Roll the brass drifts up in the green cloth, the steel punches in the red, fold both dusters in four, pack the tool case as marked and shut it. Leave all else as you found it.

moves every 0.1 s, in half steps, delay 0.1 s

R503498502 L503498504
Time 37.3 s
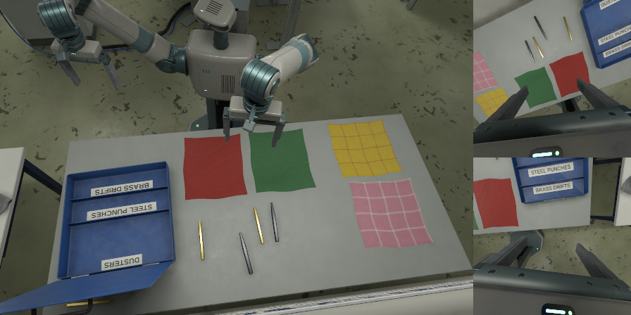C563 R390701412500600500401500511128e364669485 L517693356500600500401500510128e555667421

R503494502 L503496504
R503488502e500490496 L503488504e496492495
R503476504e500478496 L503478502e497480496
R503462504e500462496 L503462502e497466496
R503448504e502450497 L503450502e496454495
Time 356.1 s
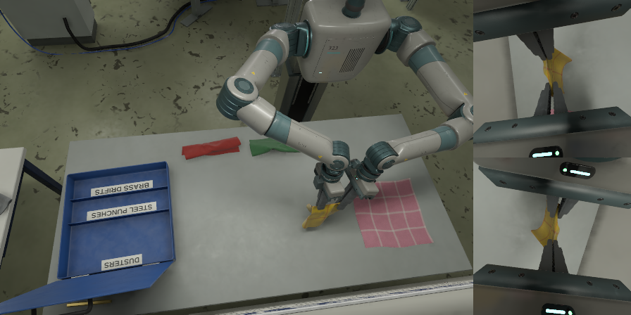C563 R584756323506595470516469406002e506669379 L603761325478592466485531594007e694695381

R469506428483500497500 L473506425483500497500
R471504429483500497500 L471506424483500497500
R470506431485500498500 L471504429485500498500
R474504440487500499500 L475504438487500499500
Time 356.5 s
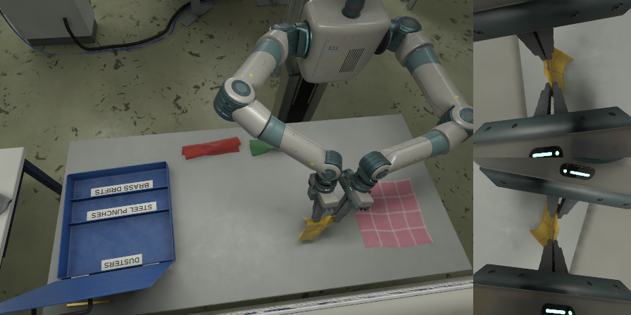C563 R579758311507592463516462409002e504671379 L598763313480589459485538591007e686697380

R481504453488502500500 L481502453488500500500
R491500472 L491500472
L496498486
hold
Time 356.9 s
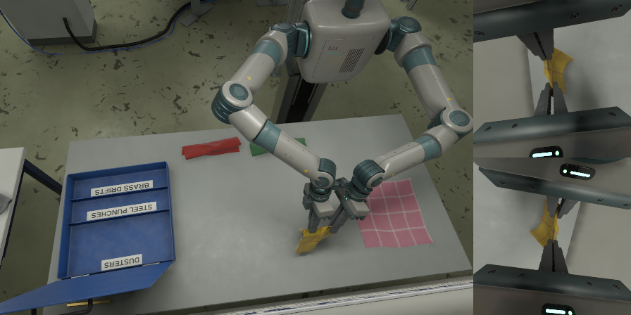C563 R576759304507590458515457411002e503673379 L595763306480587455485543589007e682698379

hold
R501498503
hold
hold
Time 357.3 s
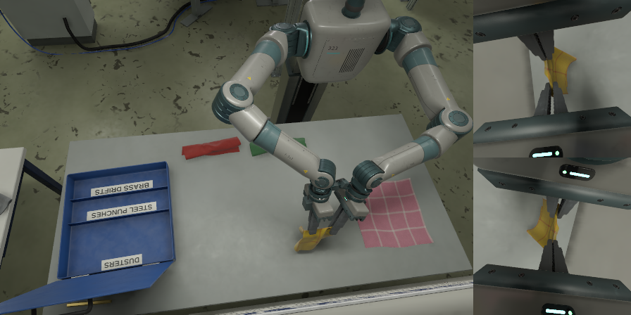C563 R576758304507590457515457411002e503673379 L595763305480587454485543589007e682698379

hold
R503496504
L504496505
hold
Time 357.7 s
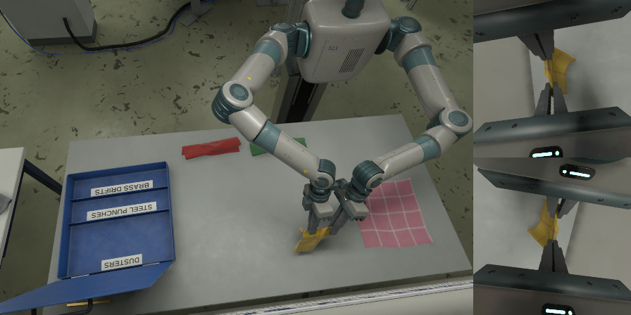C563 R576758304507590457515457411002e503673379 L595763305480587454485543589007e682698379

hold
hold
hold
R502502508498498499500 L502502508498500499500
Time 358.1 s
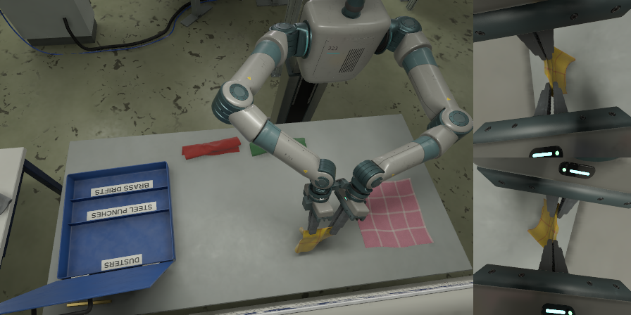C563 R576758304507590457515457411002e503673379 L595763305480587454485543589007e682698379

R502508513 L502508513
R500518521497498498500 L500518521497500498500
R499524527495500497500 L499522527497498498500e500510500
R498528533495500497500 L499524531495498497500e500508500
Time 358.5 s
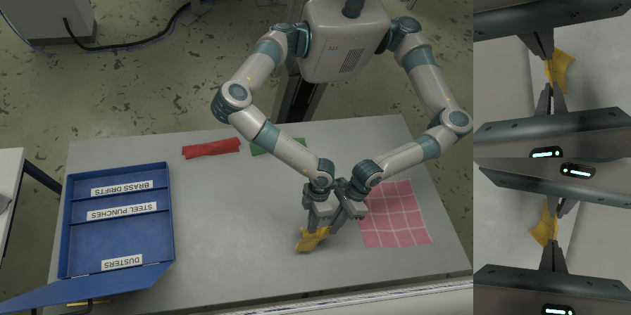C563 R576760305508590457516456412002e502674379 L595765307480586454485544588007e683699379

R498526536495498497500e490516501 L498524536495498497500e502506501
R498524540495498497500e480512507 L498522540495500497500
R497520542495498497500e476512510 L496520544495500497500
R495520545e476514510 L497518546
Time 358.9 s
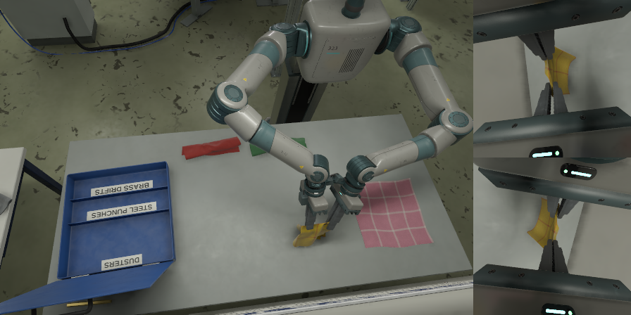C563 R575764310509588454515453413002e498676381 L595769312482585451485547587007e684700380

R494518547495500497500e475514511 L494516547497500498500
R496516548 L494514547497500498500
R496516548497500498500 L497514546497500496500
R498514549 L496514548
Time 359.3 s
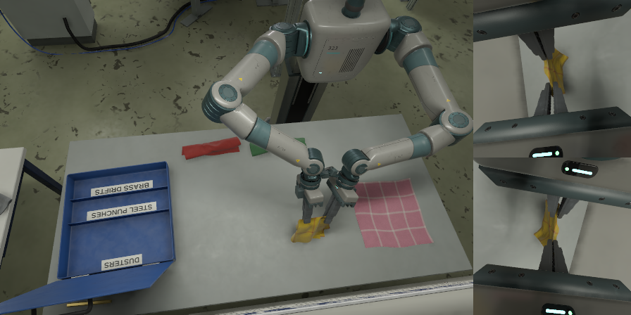C563 R574767317511587452515451414002e494678383 L594772318483584449486549586007e685701380

R496516548499502497500 L497514546499502497500
R496516548 L496514548
R494514547501504498500 L497514546501504498500
R497510542 L496512539
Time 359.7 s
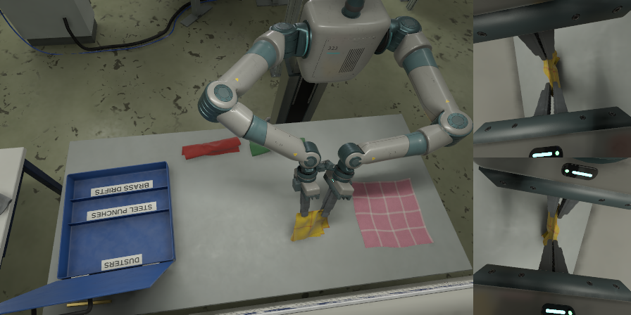C563 R573770324512587452514450414002e491680384 L593774325484584449487550586007e685702380

R498508533 L499508531
R500504521 L500504521
R500502512
hold
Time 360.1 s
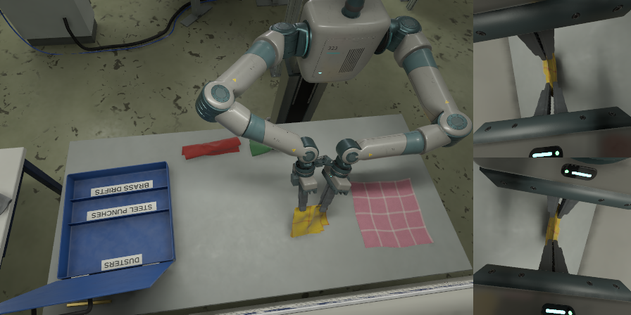C563 R573772329511587452513451414002e490681385 L592776330484585450488549586007e685703380

hold
R503498504498500499500
L501498503498500499500
hold
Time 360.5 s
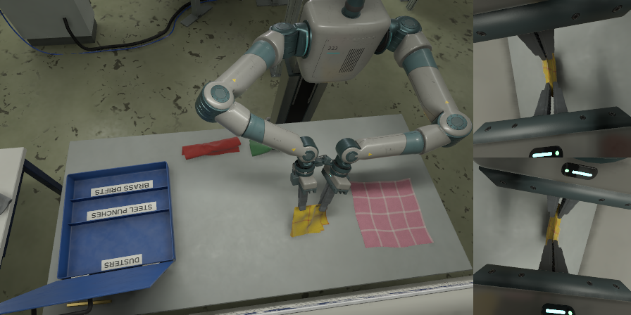C563 R573772329511587452512450414002e490681385 L592776330484585450488549586007e685703380

hold
hold
R500502509 L502502508
R500508516501502498500 L500506516
R499514527 L499512527501502498500
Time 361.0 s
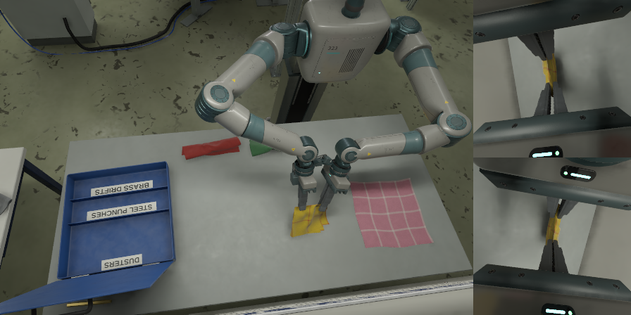C563 R573772329512587451512450414002e489682385 L592776330484585449489550586007e685703380

R497520535 L498518533
R496522539499502497500 L497520537499502497500
R495524541e488518505 L498524540499502497500
R497526542499502497500 L497524542499502497500e491510500
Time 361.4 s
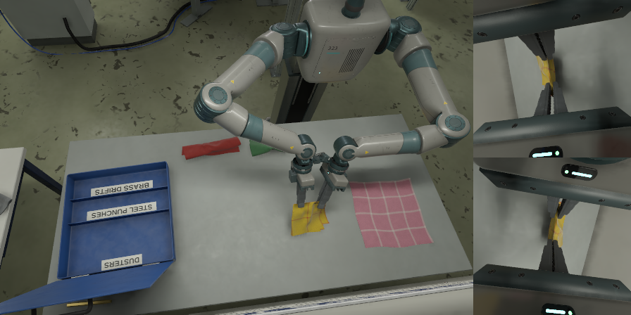C563 R572775334512587452511450414002e488685386 L592779335484585449490550586007e685705380

R497526542 L497524542
R497526542501502498500 L496522539501502498500
R496524539 L497522537502500497500
R497524535499500497500 L497522537
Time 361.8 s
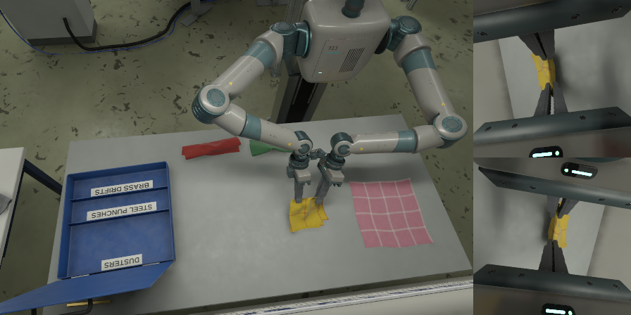C563 R571779340513586451509450414002e486687386 L591783340485585449491550586007e684707380

R497522535499500497500 L498522536499500497500
R498522533499500497500 L498522533499500497500
R498522533 L498522533
R498524533501500498500 L498522533
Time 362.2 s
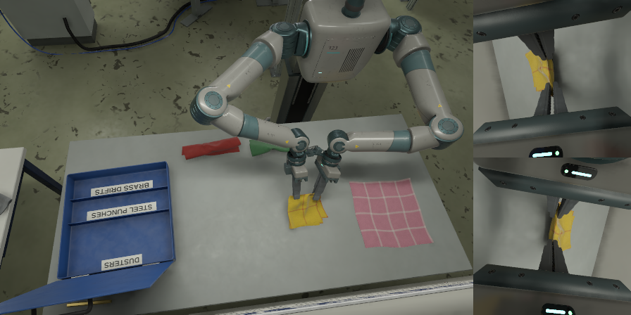C563 R571783345514586451509450414002e484691387 L590786345486585450492550586007e682709380

R498522533499500497500 L499522534501500498500
R498524533 L498520533499500497500
R498522533499500497500 L498520533
R498518529 L498518529
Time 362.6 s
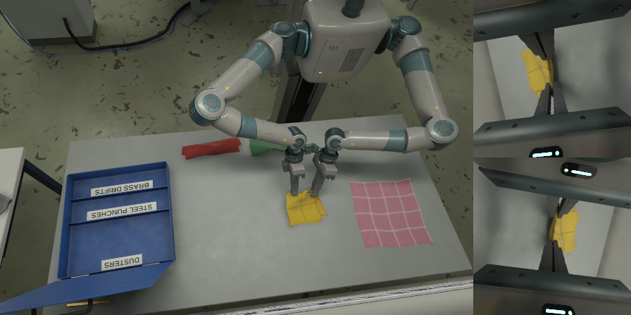C563 R570787349515586451508450414002e483695388 L590790350487585450492550586007e680712380

R498514524501500498500 L499514522501500498500
R500508516 L501508514
hold
L502500505
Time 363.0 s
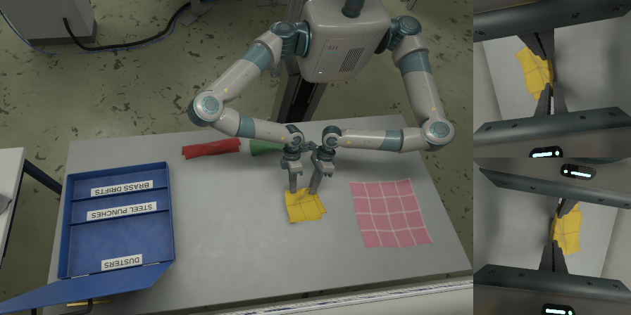C563 R570789352516586452508450414002e482697389 L590792353488586450493550586007e679714380

hold
hold
R501496503500500500514 L503496504500500500509
R502492505500500500528 L502492505500500500523
R501488510 L501488510
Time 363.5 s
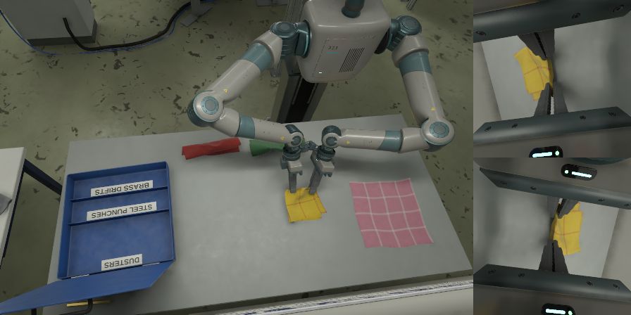C563 R570790353516586452508450414026e482697389 L590792353488586450493549587007e679713380

R501484514500500500503 L501484514500500500526
R499482522502500501500 L499480522502500501500
R498478529504500500500e498478503 L498478529504500500528
R499474534509500500500e498470503 L498474536509500500500
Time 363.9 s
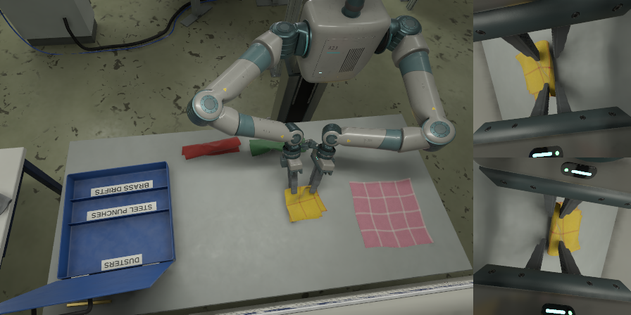C563 R569788355516586452508451413033e481696390 L589790355488586450493549587035e679712380

R502468538513500501503e498464503 L500468541513500501500
R505460540520500502500 L506460542520500502500
R513450539527502501500 L513450539525502500503
R526436531531504501500 L526436531531504501500e538448501
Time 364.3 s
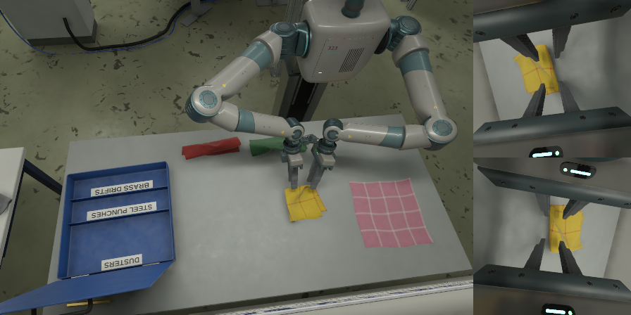C563 R569783360516590459508457410036e481689390 L589786361488589457493543590038e681709380

R542424523536506502504 L540424522537508500500
R557418516538510501500 L557418509538510501500
R567420512537516500500 L569420495537516500500
R572436510532526500500e574442461 L583432478530524496500
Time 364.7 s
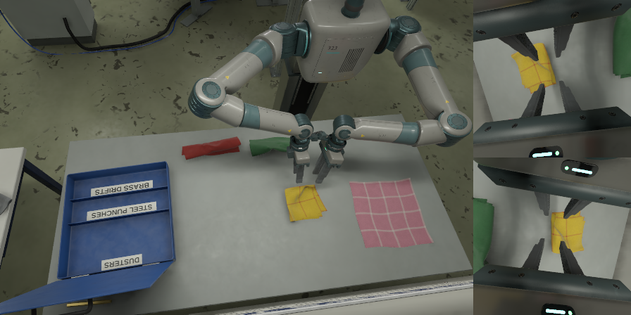C563 R575773363514596475505474404040e488678387 L595775364487596474496526597038e690700381

R571452508523536499500e582454459 L595448461522534494503
R572466506518542501500 L604462448514540492500
R573476504515546502500 L610470442512544491500
R576480503513548501500 L615474438510546490500
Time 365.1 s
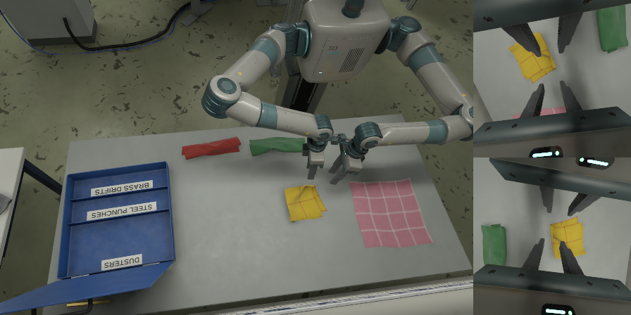C563 R586765364511598485487487402040e500671381 L609767358487598488514514598041e702695384

R579482503513548501500 L616476436510548490500
R579484503512548502500 L614476435508548490500
R579484503512548502500 L616476436508548490500
R578484504512548502500e589488472 L616478436508546490500
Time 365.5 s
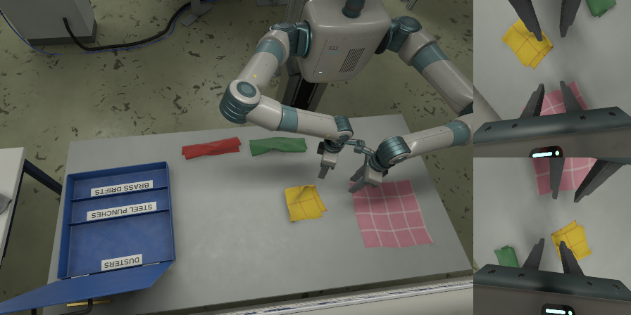C563 R597763364507599490463494407040e514669375 L626764348490599496538507592041e711694387

R579486503513548501500e589490476 L613480437509546489500
R587488500512548500500 L606484438506546490500
R598492497509548500500 L592490442504548493500
R610498495506548501500 L580496444500548496500
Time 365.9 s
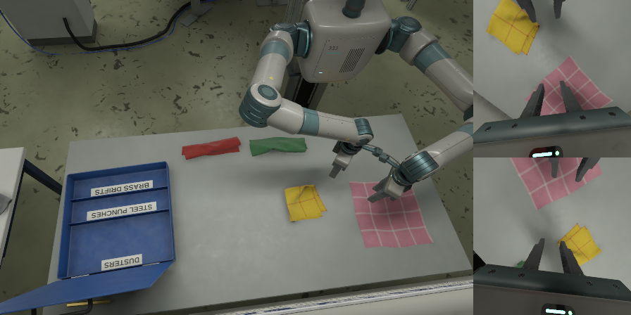C563 R610761364504600496441499420040e528667371 L643761337495600502559501581041e714693388

R619504493503548502500 L571502446497548496500e502500501
R624508491502548501500 L569506447497548496500
R627510491502548501500e631512491 L566508448497548498500
R627510491502548501500e634514497 L563508448497550498500
